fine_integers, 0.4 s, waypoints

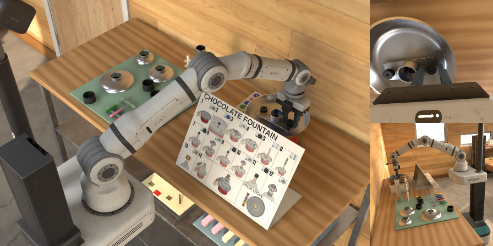R 740 -197 116, 0 0 -100, -2 -100 0, 35. Base. Camera -453 -906 1384, 50 53 -68, 71 -71 -3
73979,-19672,11559,31409,-259,69,3494,0,0,0

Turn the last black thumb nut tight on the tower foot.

73910,-19676,11320,30883,5778,65,3493,-2,7,7
